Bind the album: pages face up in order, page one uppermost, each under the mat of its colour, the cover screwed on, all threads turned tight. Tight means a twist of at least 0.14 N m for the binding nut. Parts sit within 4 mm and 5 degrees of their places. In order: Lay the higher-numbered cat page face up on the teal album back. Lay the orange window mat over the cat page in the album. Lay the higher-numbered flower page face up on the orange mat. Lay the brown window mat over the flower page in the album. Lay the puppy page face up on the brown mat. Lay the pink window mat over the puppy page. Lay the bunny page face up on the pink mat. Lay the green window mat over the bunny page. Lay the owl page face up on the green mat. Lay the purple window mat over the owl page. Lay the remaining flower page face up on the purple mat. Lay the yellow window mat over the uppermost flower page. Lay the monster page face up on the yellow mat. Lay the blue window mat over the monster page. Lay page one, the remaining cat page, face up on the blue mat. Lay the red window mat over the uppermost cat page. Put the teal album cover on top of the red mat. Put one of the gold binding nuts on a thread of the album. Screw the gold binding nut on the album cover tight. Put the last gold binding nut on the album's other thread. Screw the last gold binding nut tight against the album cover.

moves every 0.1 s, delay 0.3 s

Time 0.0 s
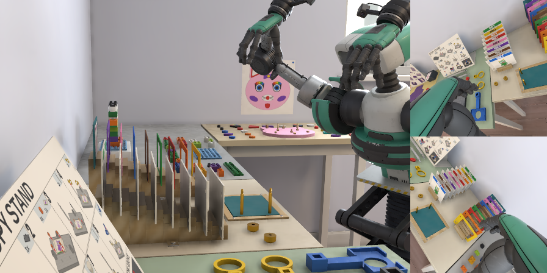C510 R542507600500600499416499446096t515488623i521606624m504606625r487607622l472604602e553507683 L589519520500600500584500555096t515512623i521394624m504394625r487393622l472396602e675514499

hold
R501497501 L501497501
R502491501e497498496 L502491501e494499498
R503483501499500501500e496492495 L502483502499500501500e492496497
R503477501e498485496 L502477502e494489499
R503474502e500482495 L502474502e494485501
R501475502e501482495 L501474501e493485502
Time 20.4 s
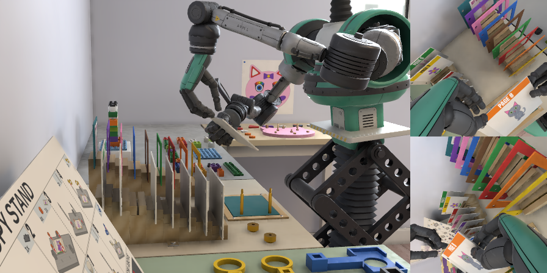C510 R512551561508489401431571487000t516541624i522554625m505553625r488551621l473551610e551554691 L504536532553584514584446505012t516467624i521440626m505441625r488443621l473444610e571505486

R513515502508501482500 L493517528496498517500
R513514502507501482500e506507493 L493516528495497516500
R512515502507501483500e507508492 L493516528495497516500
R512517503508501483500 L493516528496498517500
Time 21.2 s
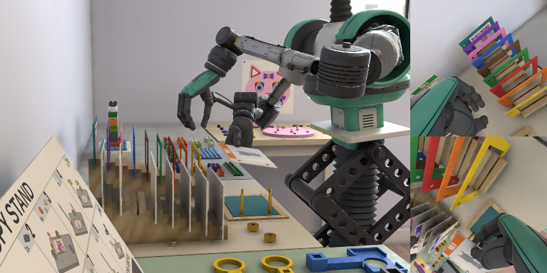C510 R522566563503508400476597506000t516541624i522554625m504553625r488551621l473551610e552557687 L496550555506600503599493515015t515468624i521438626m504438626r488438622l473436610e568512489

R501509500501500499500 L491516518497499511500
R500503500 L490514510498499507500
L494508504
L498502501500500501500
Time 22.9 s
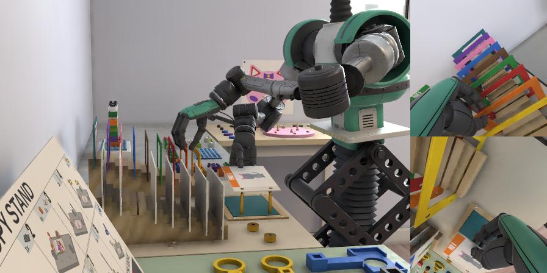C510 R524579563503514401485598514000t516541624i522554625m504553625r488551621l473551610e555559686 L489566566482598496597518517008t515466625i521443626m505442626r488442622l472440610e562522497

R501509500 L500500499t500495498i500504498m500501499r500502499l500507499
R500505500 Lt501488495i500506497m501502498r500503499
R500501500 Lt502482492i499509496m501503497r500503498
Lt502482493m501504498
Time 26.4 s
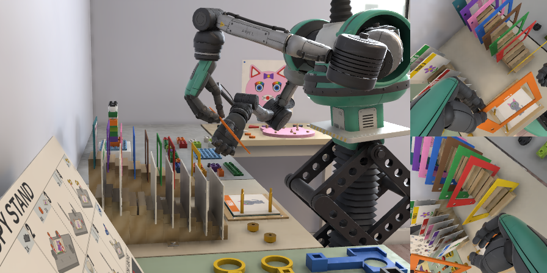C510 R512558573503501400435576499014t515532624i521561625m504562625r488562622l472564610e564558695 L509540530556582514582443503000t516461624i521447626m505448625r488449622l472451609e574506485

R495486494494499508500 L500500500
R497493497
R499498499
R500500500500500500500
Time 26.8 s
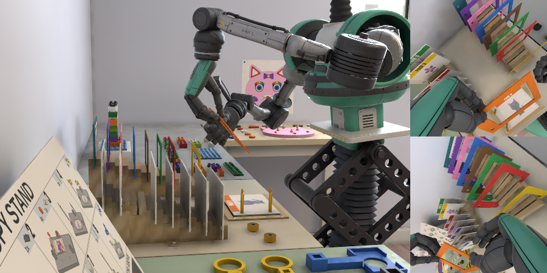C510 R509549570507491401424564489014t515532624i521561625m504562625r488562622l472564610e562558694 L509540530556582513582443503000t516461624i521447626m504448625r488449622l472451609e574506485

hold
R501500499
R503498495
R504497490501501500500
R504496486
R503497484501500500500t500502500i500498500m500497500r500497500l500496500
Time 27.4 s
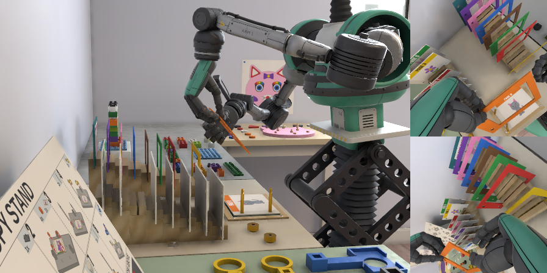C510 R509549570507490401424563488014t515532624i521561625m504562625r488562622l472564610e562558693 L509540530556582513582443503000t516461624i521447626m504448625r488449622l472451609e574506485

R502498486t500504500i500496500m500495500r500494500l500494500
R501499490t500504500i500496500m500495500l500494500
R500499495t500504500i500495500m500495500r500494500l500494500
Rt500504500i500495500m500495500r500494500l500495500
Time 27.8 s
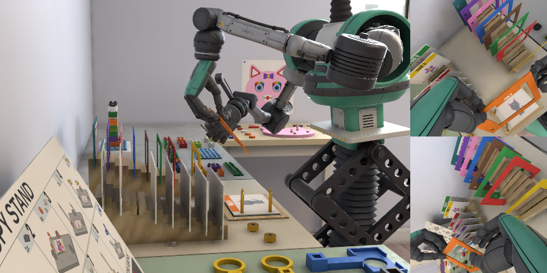C510 R510548564507492401424564490012t515533624i521560625m504560625r488561622l472562610e561562686 L509540530556582513582443503000t516461624i521447626m504448625r488449622l472451609e574506485

Rt500504500i500495500m500495500
Rt500504500i500495500m500496500 Lt501489496i500508497m500501499r500501500
Rt500503499i500499499m500499499r500496499l500496499 L500499500t500496499i500503499m500501500r500501500
Rt501508497i500497498m500499499 L499498500t500501500i500499500m500499500r500499500
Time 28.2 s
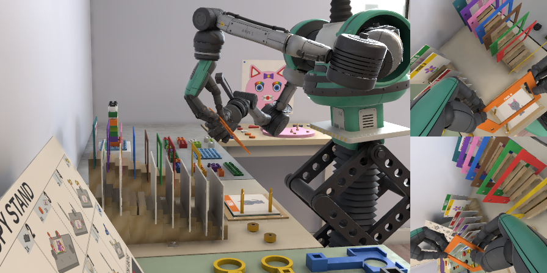C510 R510547562506492401424564490001t515538624i521554626m504554626r488553622l472554610e561562685 L509540530556582513582443503000t516461624i521447626m504448625r488449622l472451609e574506485

Rt502514495i500495497m500498498r500498499 L498496500t500501500i499499500m500499500l500498500
Rt501514495i499493497m500497498 L496493499t500502500i499498500m500498500r500497500l500497500
R502502501501500498500i499491497m500496498r500498499 L492489496t500502500i500498500m500497500r500497500l500496500
R504504501502501495500 L490487492499500502500t500505500i500494499m500494500r500492500l500493500
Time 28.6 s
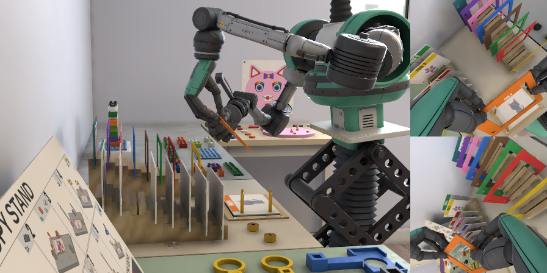C510 R510547562506491401424564490000t515539624i521554625m504552625r487550622l472550609e561562685 L508539530556582513582443503001t516462625i521446626m504447625r488449622l472451609e574506485

R506508501503501491500r500499500 L493495484498499508500t500505500i500493499m500493500r500492500l500490500
R509512502505501487500e500500499 L498505476497498514500i500495499
R512514502506501485500e500500499 L502513472496498516500t499501500r500497500l500493501
R512514502506501485500e501501497 L503516472496497516500
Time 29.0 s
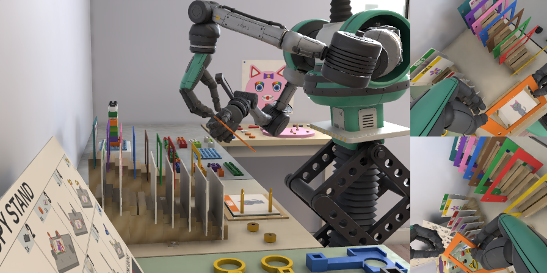C510 R511549562505493400427568491000t515540624i521553626m504552625r487549621l472550609e562563684 L505535528554583513584446504009t516466625i520442626m504442625r488443622l472445609e573504485

R511514502505501485500m501497499r501498499e501502496 L503517472496497516500
R510514502505501484500 L503517472496497516500l500499500
R510513502506501484500 L504518472495497517500
R510513502506501484500 L505518472495497517500
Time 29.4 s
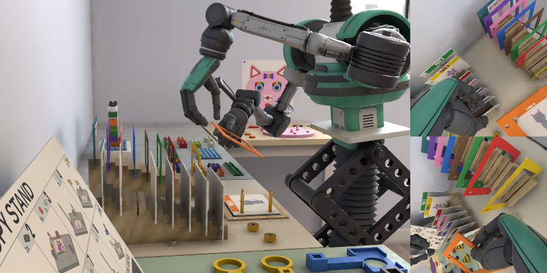C510 R516555563503500400443582499000t515540624i521553626m504552625r487550622l472550609e562563683 L504541515532594509594467509015t515468625i520438625m504438625r488438622l472436610e590504479

R510514501506501485500 L505518472496498516500
R510516502506501485500 L504518473496498516500
R509518502505501486500 L503518473496497516500
R507521501504501489500 L501518476496497514500
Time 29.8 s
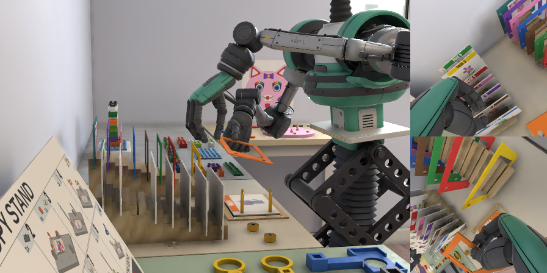C510 R520562564502507400465593506000t515540624i521553626m504552625r488550622l472550609e563564681 L505549503508600503599491515015t515468625i520438625m504438625r488438622l472436609e607501477

R504520501502501493500 L497517482497499511500
R502515501501500497500 L494515488498499507500
R500508500t500513495r500499500e499499503 L495509494
L498502498500500501500
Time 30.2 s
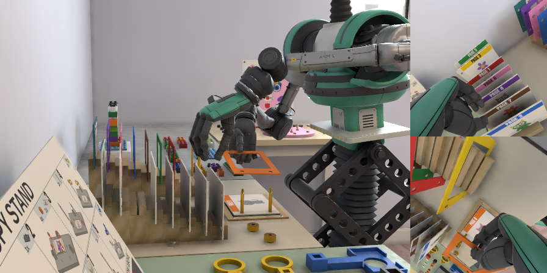C510 R524570564502514401483598513000t515540624i521553626m504552625r488550622l472550609e565565680 L505557492487599497598513517015t515468625i520438625m504438625r488438622l472436609e617498477

hold
hold
R501506501 L499503501
R501511501 L498508501
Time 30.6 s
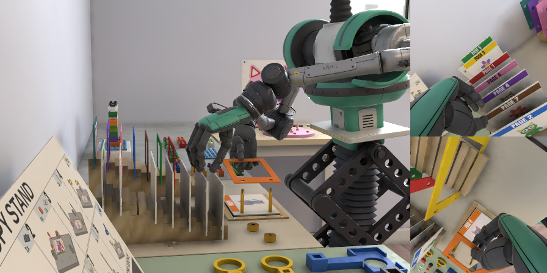C510 R524573564502514401484598514000t515540624i521553626m504552625r487550622l472550609e564565680 L504560489483598496597518517015t515468625i520438625m504438625r488438622l472436609e617498477

R500512500500500499500 L499511501
R500510500 L500512501t500496500i501502500m500503500r500503500l500504500
R500510500 L501511500t500494500i501504500m500505500r500505500l500506500
R500512500 L501509500t500494500i500504500m500505500l500506500
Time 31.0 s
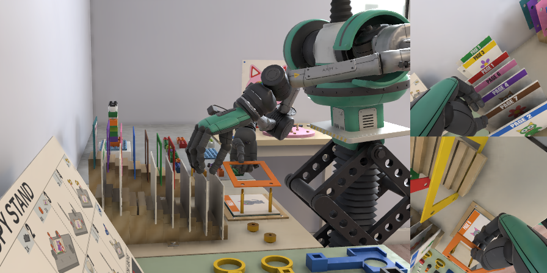C510 R524576564502514401484598514000t515540624i521553626m504552625r487550622l472550609e566565681 L503562490483598496597518517015t515468625i520438625m504438625r488438622l472436609e616499477

R500513500 L501506500t500494500i500504500m500505500r500505500l501506500
R500513500 Lt500494500i500504500m500505500r500505500l501506500
R500512500 Li500504500m500505500r500505500
R500509500 Lt500498499i500505500m500500499r500500499
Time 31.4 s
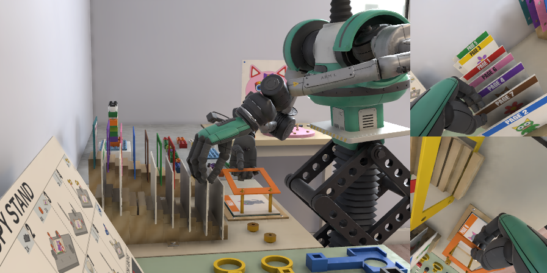C510 R524581564502514401485598514000t515540624i521553626m504552625r487550622l472550609e567566681 L504567490483598496597518517005t515462625i521442625m504443625r488443622l472442610e615500477

R500505500 L500501500i500505500r500499499
L500501500t501491497i500502499m500503499r500502499l500503500
Lt501486496i499504498m500505499r500501500
Lt502482493i499506496m500506498
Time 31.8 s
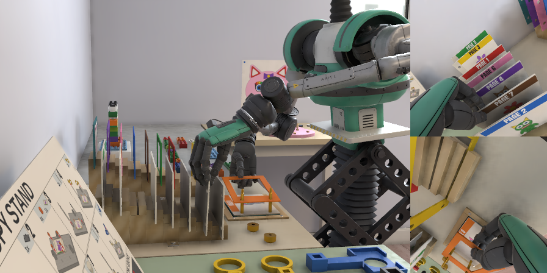C510 R524586564502514401485598514000t515540624i521553626m504552625r487550622l472550609e568566681 L504567490483598496597518517001t515461625i521446626m504445626r488445622l473447610e615500477

R500500500501500500500t500514495i499490496r500498499 L500499500t502482493i499508496m500506497r500503499
R500503500505500501500t500515494 L500494499501503498500t502482493i499509496m500507497
R500506499509500502500t500511496i500492497 L499487499502506496500
R500505500511501499500t500504499i500497499m500499500r500499500 L499475499504508494500
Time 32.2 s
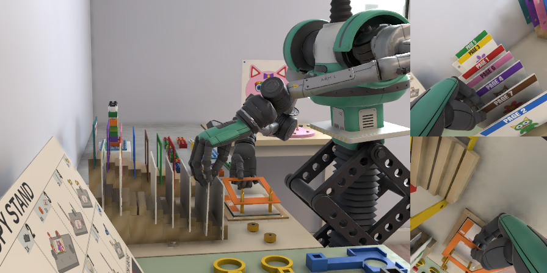C510 R524586564502514401485598514000t515540624i521553626m504552625r487550622l472550609e568566681 L504567490483598496597518517000t515459625i521445625m504445626r487444622l473450610e615500477

R500503501512502496500t500499500i500501500m500501500r500501500l500501500 L499463500505510493500
R499501502513503495500t500499500i500502500m500502500r500502500l500502500 L500452501503508495500
R499501503513503494500t500498500i500502500m500502500r500503500l500503500e485498485 L500447501
R499501506509502496500t500498500i500502500m500503500r500503500l500503500 L501445501
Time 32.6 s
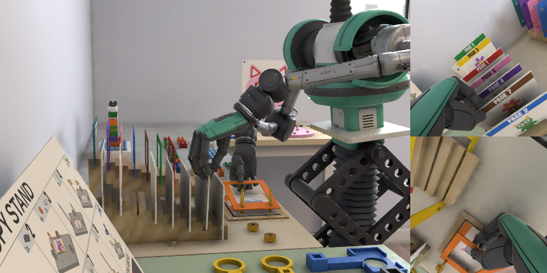C510 R524589564502527404486595527000t515539624i521554626m504552625r487550622l472550609e565566676 L504560489489599501599510509000t515458625i520445625m504446626r487447621l473450610e615499477

R499501509t500497500i500503500m500504500r500504500l500504500 L501447503501500499500
R499501512i500504500m500505500r501504500l500505500 L501456513502500493500
R498499513499500501500t500499500i500502500m500503500l500503500 L501468524502500487500
R495490513497499504500t500498500i500504500m500504500r500507500l500507500 L501488532503499484500e464507499
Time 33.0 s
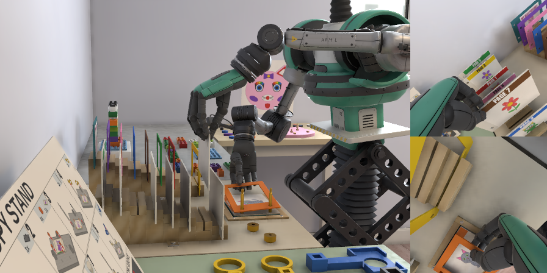C510 R523590566501541409493591541004t515536624i521556626m504555625r487553622l472553609e561566674 L504537490493600503600507504000t515458625i520445625m504446626r487447621l473450610e614497477

R492480512494498508500t500497500l500507500 L501506536503499482500
R491475508492497511500i500502500 L502514538503500481500
R492474503491496513500 L502517538504500481500
R492474499490496515500 L502517537504500481500
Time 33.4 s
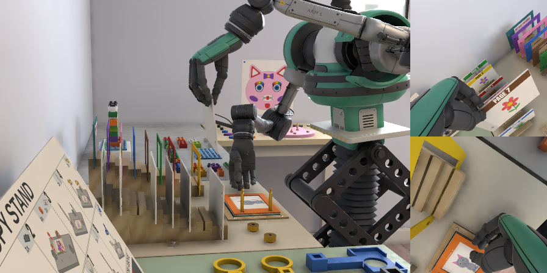C510 R522587572500539408489592538011t515534624i521560626m504560625r488560622l472560609e563564680 L505528501511599507599489505000t515458625i520445625m504447626r487447621l473450610e600500477

R492475497489497515500e502495513 L502517537504500481500
R491476498489497515500 L503516534503500483500t501483493i500510496m501507496
R491476498489496515500 L503514530502500485500
R492476497489496515500 L502511523502501489500
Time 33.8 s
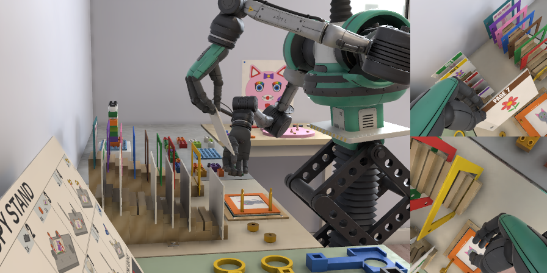C510 R518576572498526403468592525014t515532624i521562626m504561625r487562622l472564609e564563686 L507535517538591513592461504000t515458625i520445625m504447626r487447621l473450610e584504480

R491476497489496515500 L501508516502501493500
R491476497490497515500 L501504508501500496500
R491476497490497515500
R491477497490497514500
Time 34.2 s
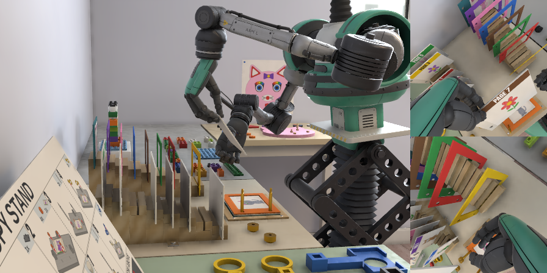C510 R514565571500510400447584508014t515532624i521562626m504561625r487562622l472564609e564561690 L509540529556582516582443501000t515459624i521445625m504447625r487448621l473450610e575507485

R492478498490497513500 Lt500483494m500506497
R493483498492497510500
R495488499495498507500
R498493500497499504500
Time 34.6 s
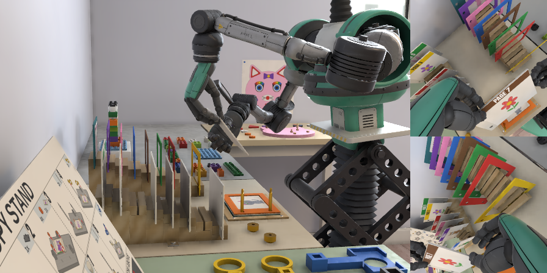C510 R510554570505496400430571494014t515532624i521562626m504561625r487562622l472564609e564560692 L509541530558580516581441501000t515459624i521445625m504447625r487448621l473450610e574507485

Re498498502
hold
hold
R498499494501500503500
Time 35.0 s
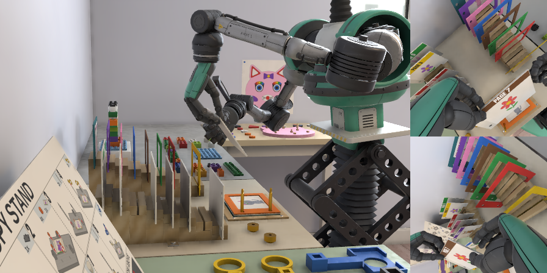C510 R509549570508490401424563487014t515532624i521562626m504561625r487562622l472564609e562559693 L509541530558580516581441501000t515459625i521445625m504447625r487448621l473450610e574507485

R497498489501499506500
R498498486
R500498484500500502500t500503500i500496500m500497500r500496500l500498500
R501498487500500501500t500505500i500494500m500495500r500494500l500496500
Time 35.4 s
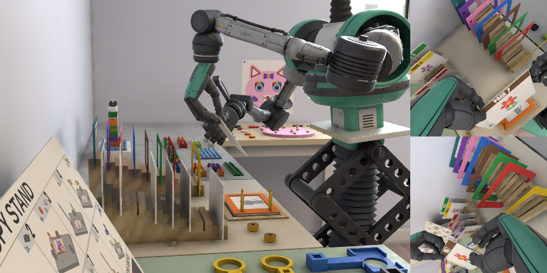C510 R508549568509491401422561488014t515532624i521562626m504561625r487562622l472564609e561559691 L509540530558580516581441501000t515459625i521445625m504447625r487448621l473450610e574507485

R501499491t500505500i500494500m500495500r500494499l501496500
R501500495t500504500i500493500m500495500r500494499l501496500
Rt500504500i500494500m500495500r500494500l500496500
Rt500504500m500495500l500496500
